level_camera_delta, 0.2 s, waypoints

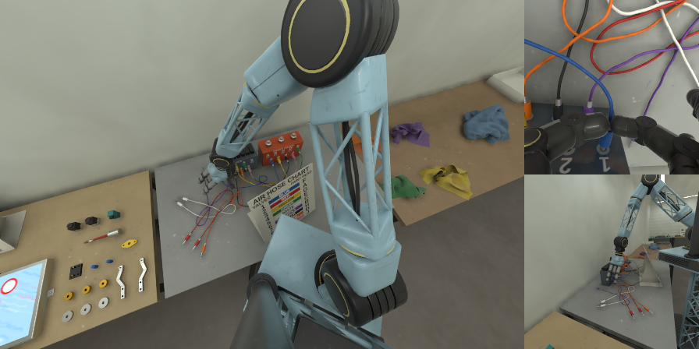R -200 778 379, -23 97 9, -87 -16 -47, 0, tips 0 -15 159, 30 95 176, 0 9 160, -30 96 176. Camera 866, 0 89 46, 100 0 0

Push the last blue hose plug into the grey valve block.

R495499515503500501500t500507496i500500500m500490494r500500500
